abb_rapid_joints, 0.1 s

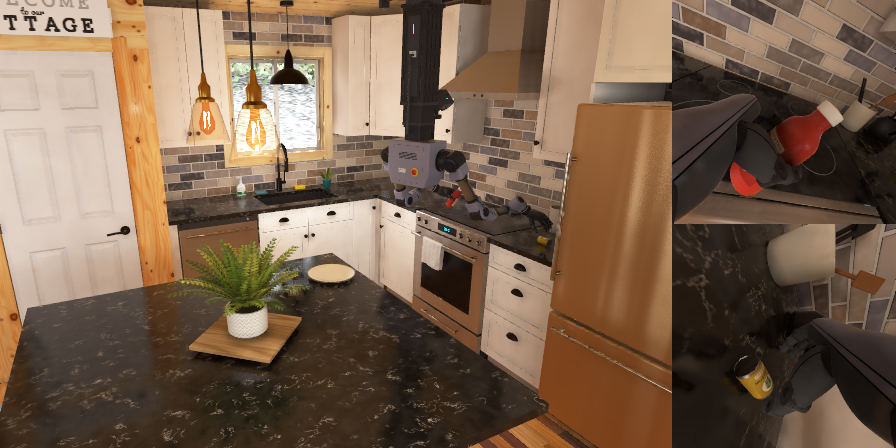R joints 20 17 70 -30 -61 10, 548 -547 83, -19 -61 -77, 95 -31 0, 75, tips 15 2 125, 25 91 126, 5 92 125, -15 92 122, -37 91 109. L joints 19 -2 94 45 -68 21, 598 82 167, 0 -84 -54, -100 0 0, 47, tips 16 -14 125, 23 -76 125, 5 -76 125, -13 -77 122, -34 -77 109. Torso joints 621. Base. Camera -2256 -1605 960, 67 68 -29, 71 -71 -1
T_ROB_R: MoveAbsJ [20.0,17.0,69.6,-29.7,-61.3,10.3], vmax, fine, tool0;
T_ROB_R: g_MoveTo 74.8;
T_ROB_R: Set_thumb [15.2,1.7,124.8];
T_ROB_R: Set_index [24.5,91.3,125.7];
T_ROB_R: Set_middle [5.0,91.8,125.3];
T_ROB_R: Set_ring [-14.8,92.0,121.7];
T_ROB_R: Set_little [-37.2,90.6,108.5];
T_ROB_L: MoveAbsJ [19.1,-1.9,94.2,44.7,-67.8,21.1], vmax, fine, tool0;
T_ROB_L: g_MoveTo 46.8;
T_ROB_L: Set_thumb [15.7,-14.1,124.6];
T_ROB_L: Set_index [23.1,-75.8,125.3];
T_ROB_L: Set_middle [5.0,-76.0,125.4];
T_ROB_L: Set_ring [-13.5,-77.4,121.6];
T_ROB_L: Set_little [-34.3,-76.9,108.6];
Set_torso [621.1];
Set_base [0.0,0.0,0.0];

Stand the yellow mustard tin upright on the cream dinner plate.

T_ROB_R: MoveAbsJ [20.0,16.9,68.2,-30.2,-60.0,11.1], vmax, fine, tool0;
T_ROB_R: g_MoveTo 74.7;
T_ROB_R: Set_thumb [15.2,1.7,124.9];
T_ROB_R: Set_index [24.6,91.2,125.7];
T_ROB_R: Set_middle [5.0,92.3,125.3];
T_ROB_R: Set_ring [-15.2,92.1,121.8];
T_ROB_R: Set_little [-37.3,91.8,108.5];
T_ROB_L: MoveAbsJ [19.1,-1.9,94.3,44.6,-67.9,21.2], vmax, fine, tool0;
T_ROB_L: g_MoveTo 31.8;
T_ROB_L: Set_thumb [17.6,-46.6,116.5];
T_ROB_L: Set_index [23.1,-59.7,122.3];
T_ROB_L: Set_middle [5.0,-66.0,122.5];
T_ROB_L: Set_ring [-13.5,-72.6,120.8];
T_ROB_L: Set_little [-39.4,-74.0,108.8];
Set_base [0.0,0.1,0.0];
